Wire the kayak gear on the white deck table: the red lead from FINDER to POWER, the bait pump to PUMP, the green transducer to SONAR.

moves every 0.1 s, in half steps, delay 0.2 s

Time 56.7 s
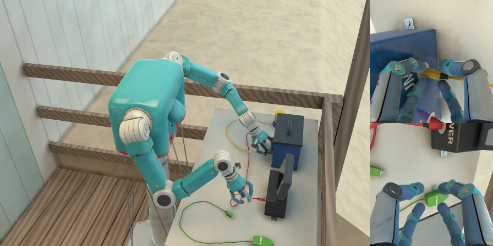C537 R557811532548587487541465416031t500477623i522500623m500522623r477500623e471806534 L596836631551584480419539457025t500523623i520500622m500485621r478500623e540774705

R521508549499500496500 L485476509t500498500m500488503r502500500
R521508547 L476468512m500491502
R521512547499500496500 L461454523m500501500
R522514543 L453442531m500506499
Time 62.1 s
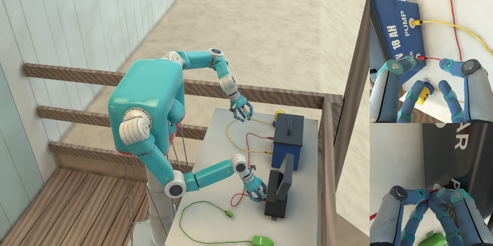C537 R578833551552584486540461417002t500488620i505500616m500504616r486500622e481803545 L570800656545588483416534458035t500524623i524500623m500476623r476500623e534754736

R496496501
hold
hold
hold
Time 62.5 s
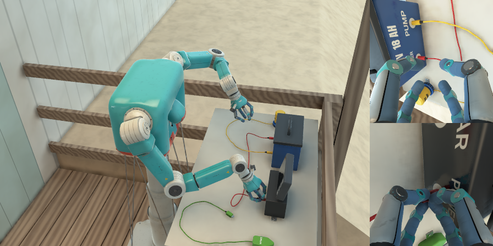C537 R578833552553584486540461417002t500488620i505500616m500504616r486500622e480803545 L570800656545588483416534458035t500524623i524500623m500476623r476500623e534754736

hold
R496496501
R494496501
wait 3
R496496501t500525478i473500472m500473473r538500461
Rt500512491i488500491m500489491r523500482
Rt500493501i512500504m500513505r498500498
Rt500486503i521500506m500522507r488500501
R494496503t500484504i519500506r486500502
R492496503t500487503i514500504m500514504r486500503
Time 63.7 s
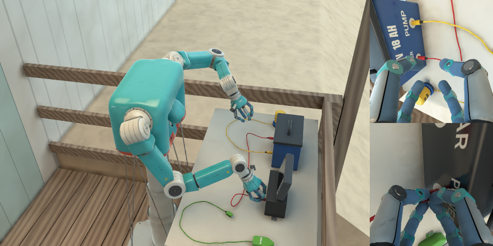C537 R578833551553584486540461417006t500487620i507500617m500506617r485500621e479804545 L570800656545588483416534458035t500524623i524500623m500476623r476500623e534754736

R494490501t500496501i510500503m500509502r494500501
R490488502t500501500i508500502m500507502r499500501
R480480503500502500500i507500501m500506501r502500500
R470474505i502500500m500501500
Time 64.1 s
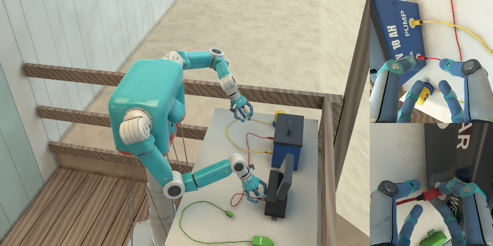C537 R577832552553584486540461417040t500471624i524500623m500524623r472500623e479804545 L570800656545588483416534458035t500524623i524500623m500476623r476500623e534754736

R456468506500508500500i498500500
R442464504500518502500m500498500e469512510
R431466502500526502500m500498500
R425472499500528502500
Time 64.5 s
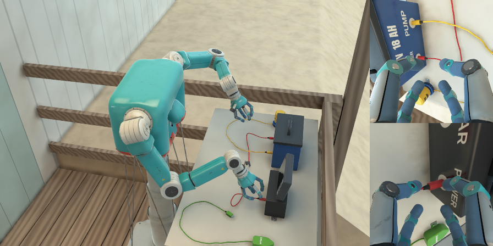C537 R570827553553584485537461416042t500473623i529500624m500528623r473500623e475806546 L570800656545588483416534458035t500524623i524500623m500476623r476500623e534754736

R422480496498530500500
R421486492498532500500
R419496488498532500500
R422506483498530498500e439512511
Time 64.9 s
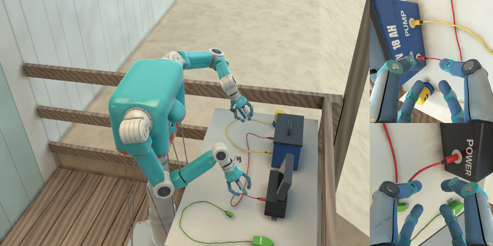C537 R554822553548584474519461410040t500473623i527500624m500527623r473500623e465809551 L570800656545588483416534458035t500524623i524500623m500476623r476500623e534754736

R435518479498526498500e441508502
R451528476498520498500
R476530480498512498500
R493528485500506500500
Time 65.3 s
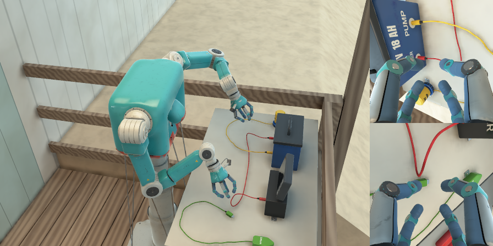C537 R538823549542583464498461408040t500473623i527500624m500526623r473500623e452811554 L570800656545588483416534458035t500524623i524500623m500476623r476500623e534754736

R500514490500504500500
hold
hold
hold
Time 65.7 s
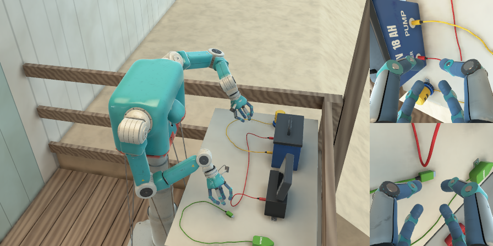C537 R535829545540583461492460409040t500473623i527500624m500526623r473500623e447812554 L570800656545588483416534458035t500524623i524500623m500476623r476500623e534754736

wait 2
R502498502
hold
R500498500
hold
